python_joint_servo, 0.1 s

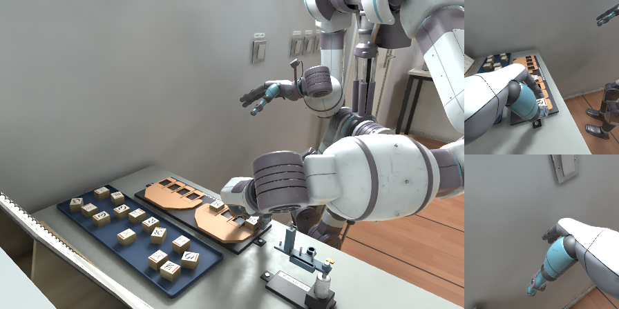R joints -9 12 -54 137 -75 -107 133, 335 -85 145, 82 -3 -58, -4 -100 0, 119, tips 21 -14 152, 30 130 154, 6 130 155. L joints 9 52 -2 90 97 -83 -43, 471 435 36, -36 -30 -89, -63 78 -1, 10, tips 22 -37 154, 24 -78 155, 9 -55 79. Torso joints 568. Base. Camera 684 1030 474, -23 -88 -41, -97 23 4
right.servo_j([-0.158, 0.201, -0.935, 2.396, -1.303, -1.870, 2.329])
right.gripper.move(0.119)
right.move_thumb(0.021, -0.014, 0.152)
right.move_index(0.030, 0.130, 0.154)
right.move_middle(0.006, 0.130, 0.155)
left.servo_j([0.154, 0.903, -0.041, 1.575, 1.686, -1.457, -0.743])
left.gripper.move(0.010)
left.move_thumb(0.022, -0.037, 0.154)
left.move_index(0.024, -0.078, 0.155)
left.move_middle(0.009, -0.055, 0.079)
torso.move(0.568)
base.move(0.000, 0.000, 0.000)

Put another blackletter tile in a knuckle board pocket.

right.servo_j([-0.157, 0.200, -0.935, 2.396, -1.303, -1.870, 2.328])
left.servo_j([0.155, 0.903, -0.043, 1.574, 1.683, -1.457, -0.742])
left.gripper.move(0.009)
left.move_thumb(0.022, -0.038, 0.153)
left.move_index(0.023, -0.079, 0.154)
